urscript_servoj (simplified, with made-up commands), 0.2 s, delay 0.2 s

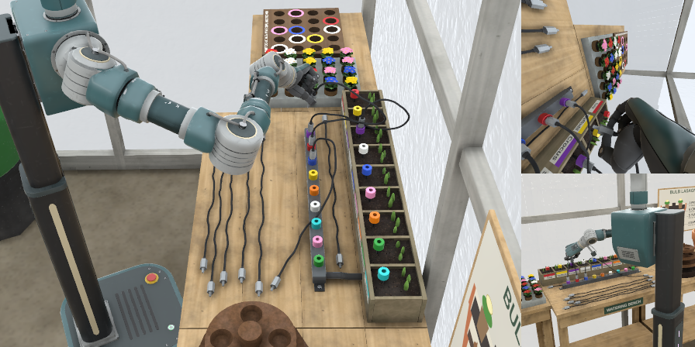R joints 66 45 -80 104 33 -48 -13, 638 -106 183, 64 -34 -69, 38 92 -11, 2, tips 19 34 106, 19 57 107, 7 45 62, -10 43 56, -22 41 51. Torso joints 763. Base. Camera -40 -1353 1192, 28 69 -67, 92 -40 -3
servoj([1.1543, 0.7928, -1.3957, 1.8109, 0.5752, -0.8424, -0.2229])
rq_move(249)
set_thumb([0.019, 0.034, 0.106])
set_index([0.019, 0.057, 0.107])
set_middle([0.007, 0.045, 0.062])
set_ring([-0.010, 0.043, 0.056])
set_little([-0.022, 0.041, 0.051])
set_torso([0.763])
set_base([0.000, 0.000, 0.0000])

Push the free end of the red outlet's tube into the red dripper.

servoj([1.0431, 0.4615, -1.3255, 1.4938, -0.0430, -0.8844, 0.0508])
rq_move(255)
set_thumb([0.020, 0.051, 0.096])
set_index([0.022, 0.039, 0.095])
set_middle([0.007, 0.045, 0.063])
set_ring([-0.010, 0.042, 0.056])
